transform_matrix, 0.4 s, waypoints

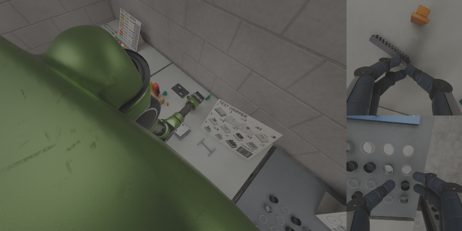R 250 -690 183, 0 0 -100, -99 -17 0, 30, tips 0 -24 146, 12 23 146, -12 23 146. L 548 307 32, -7 1 -100, 90 42 -6, 0, tips 0 8 145, 12 -13 147, -12 -3 144. Base. Camera 74 44 930, 29 33 -90, 75 -66 0
right matrix: 0.168 -0.986 -0.005 0.250 -0.986 -0.168 0.002 -0.690 -0.003 0.004 -1.000 0.183; gripper: 0.030; thumb: 0.000 -0.024 0.146; index: 0.012 0.023 0.146; middle: -0.012 0.023 0.146
left matrix: -0.423 0.903 -0.072 0.548 0.905 0.424 0.007 0.307 0.037 -0.062 -0.997 0.032; gripper: 0.000; thumb: 0.000 0.008 0.145; index: 0.012 -0.013 0.147; middle: -0.012 -0.003 0.144
base: 0.000 0.000 0.000

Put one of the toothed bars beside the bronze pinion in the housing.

right matrix: 0.168 -0.986 -0.004 0.250 -0.986 -0.168 0.002 -0.690 -0.003 0.004 -1.000 0.183; index: 0.012 0.023 0.147; middle: -0.012 0.023 0.147
left matrix: -0.451 0.890 -0.071 0.547 0.892 0.452 -0.003 0.308 0.029 -0.064 -0.997 0.042; thumb: 0.000 -0.005 0.138; index: 0.012 0.004 0.140; middle: -0.012 0.003 0.141
